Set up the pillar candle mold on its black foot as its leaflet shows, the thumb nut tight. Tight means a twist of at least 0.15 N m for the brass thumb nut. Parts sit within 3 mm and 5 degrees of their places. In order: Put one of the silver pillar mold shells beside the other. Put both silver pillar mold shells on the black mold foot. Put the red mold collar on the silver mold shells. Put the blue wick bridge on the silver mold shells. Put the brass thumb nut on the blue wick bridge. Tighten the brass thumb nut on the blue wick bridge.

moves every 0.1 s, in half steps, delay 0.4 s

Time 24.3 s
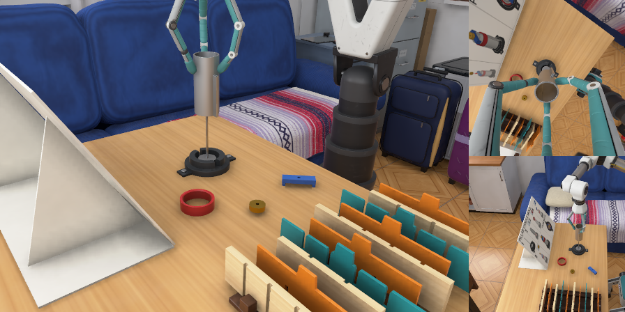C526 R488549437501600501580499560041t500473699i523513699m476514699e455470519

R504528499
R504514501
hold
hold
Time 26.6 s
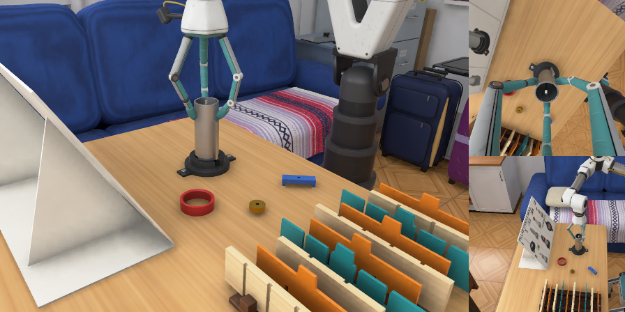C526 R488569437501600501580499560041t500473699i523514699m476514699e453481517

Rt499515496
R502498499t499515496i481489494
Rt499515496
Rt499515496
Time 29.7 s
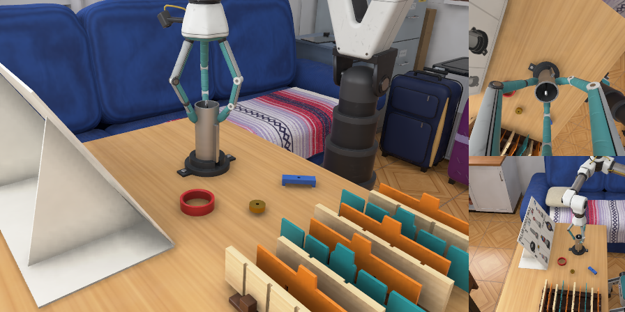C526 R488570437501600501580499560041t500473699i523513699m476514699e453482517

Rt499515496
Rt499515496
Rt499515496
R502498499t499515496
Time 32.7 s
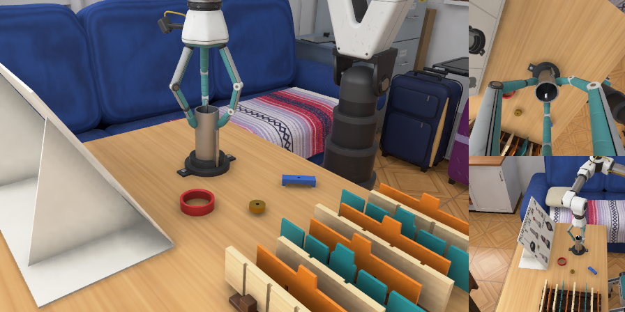C526 R488573437501600501580499560045t500471699i525514700m475515699e453483516

Rm495502500
hold
hold
hold
hold
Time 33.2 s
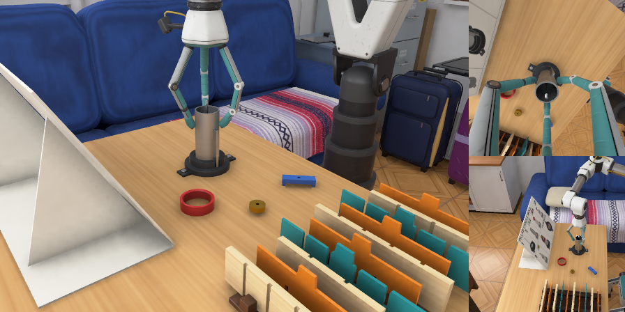C526 R488573437501600501580499560056t500465699i530517699m470518699e453483516

R502494501
R502486501
R502466501t500493500i506503500m495503500
R504440499t500491500i508504500m493504500
R504424499
R504424495i503502500
R501442482
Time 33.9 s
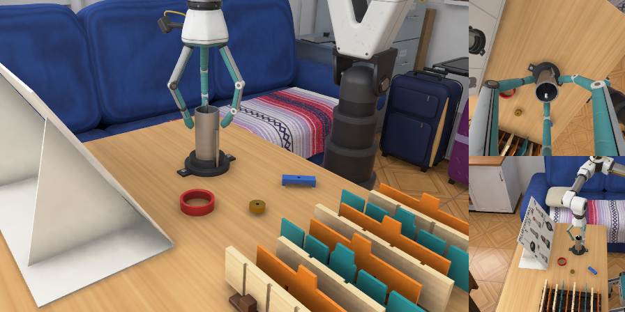C526 R488572437501600501580499560059t500464699i531518699m469518699e453482517

R499464456
R497484426t500500501
R498494397
R497508378499500502500
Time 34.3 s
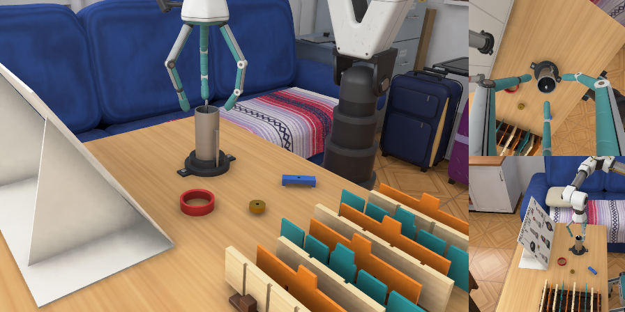C526 R488562437501600500580499560075t500456699i538522699m462522699e453478518

R498526370e548520391
R496556375
R496588390
R498608416
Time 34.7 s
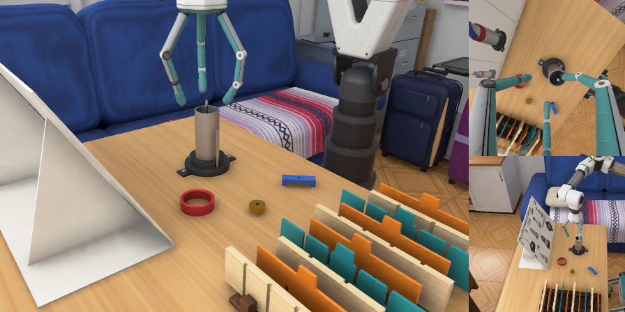C526 R487558425501600501580499560075t500456700i538522699m462522699e458478505

R499614448
R500594473
R500566492
R501536498
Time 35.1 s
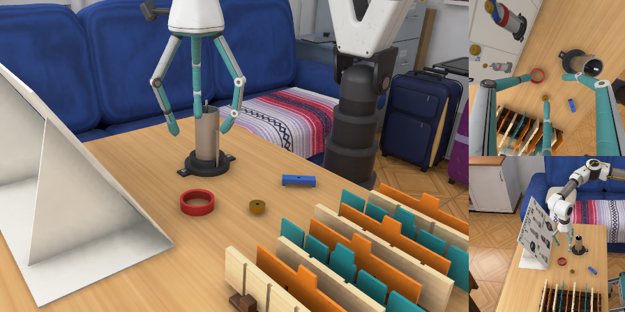C526 R486565407501600501580499560075t500456700i538522699m462522699e464482492

R502516501
hold
hold
hold
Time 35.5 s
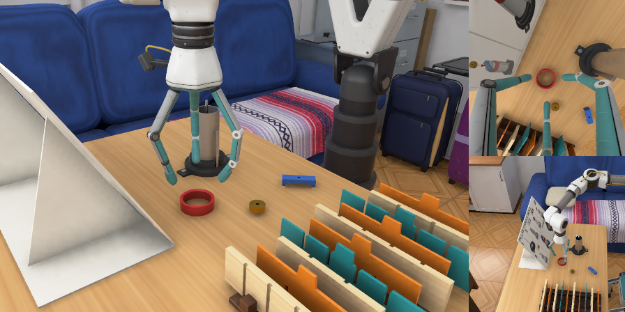C526 R486582400500600501580499560075t500456700i538522699m462522699e468492485

R504512499t500503500i498499501m502499501
R502526499t500504499i496498500m504498500
R504544499t500508499i490494499m510494499
R502552499t500501500i498499500m501499500
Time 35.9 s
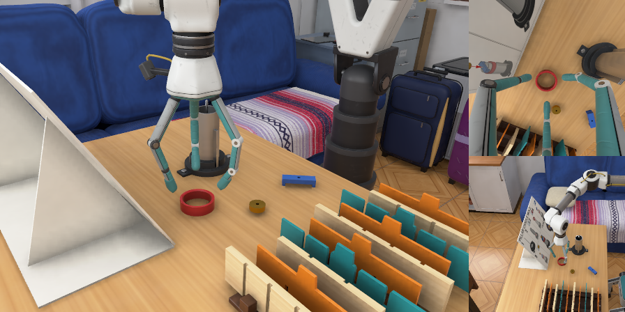C526 R486584400500600500580500560075t500456700i538522699m462522699e468493485

R504546501i501501500
R502530499
R502514501i502501500
hold
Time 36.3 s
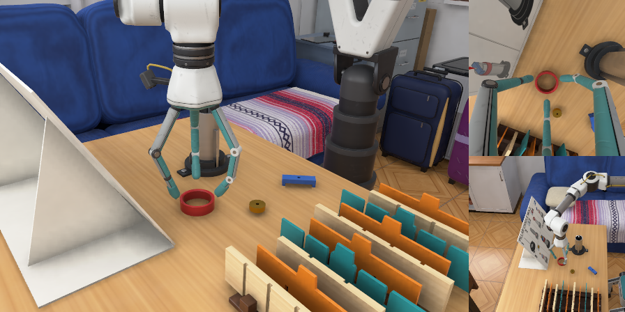C526 R486589400500600500580500560061t500462699i532518699m469518699e468495485

hold
Rt500503500i498499500m502499500
Rt500509500i493496500m507496500
Rt500501500i498499500m502499500
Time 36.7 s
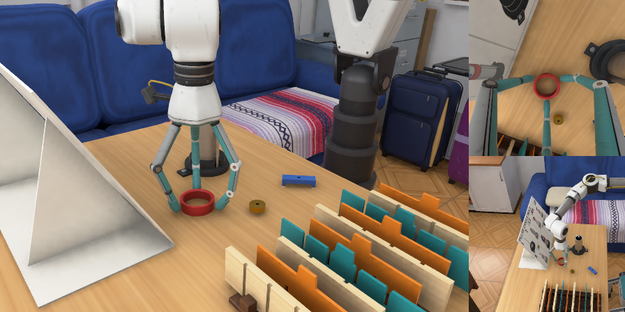C526 R486594399500600500580500560068t500459700i535520699m465520699e469498484

Rt500506499i492496499m508496499
Rt500510498i486492497m514492497
Rt500516496i481489495m519489495
Rt500514497
Rt500513497
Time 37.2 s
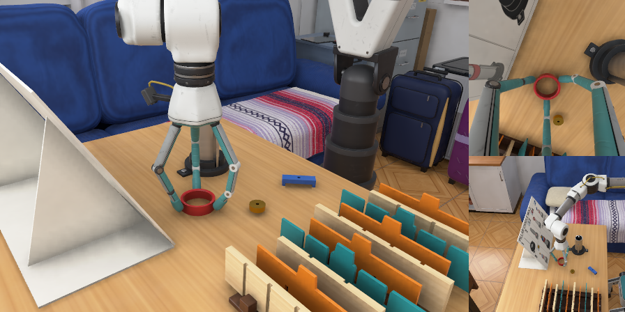C526 R486594400500600500580500560058t500465700i531518699m469518700e469498484

Rm518489495
hold
hold
R502492499
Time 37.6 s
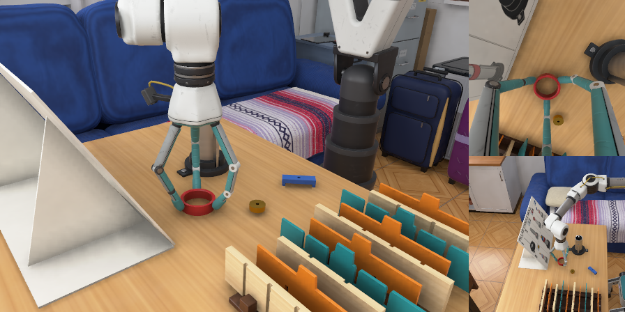C526 R486594400500600500580500560053t500467699i529517699m471517699e469498484

R502480499
R502454499
R503424503
R503396511
R505378526
R506370556
R507368586501500498500
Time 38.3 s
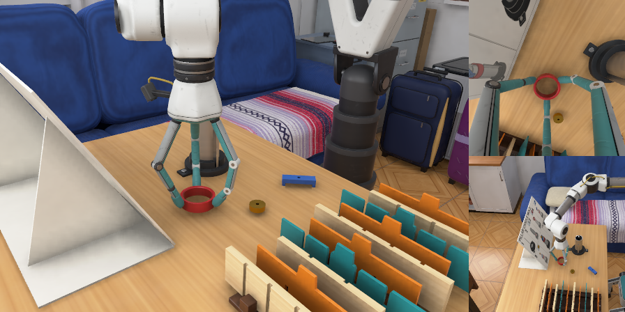C526 R486590399500600500580500560053t500467699i529517699m471517699e468495485

R509376609
R510390624e454434611
R511422629e460450611
R511454622503500497500t500512498i482491496m518490495e464472606
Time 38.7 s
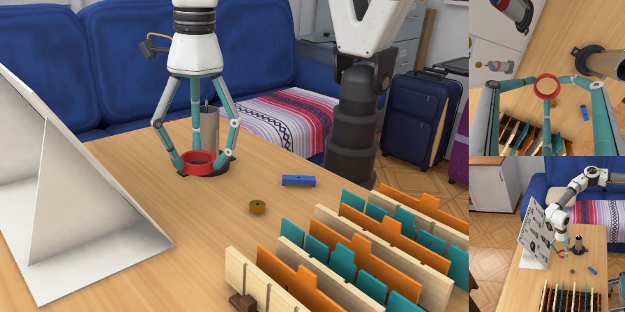C526 R486574403500600500580500560053t500467699i529517699m471517699e465487489

R511498602e469496587
R508530576
R508548544
R504548520
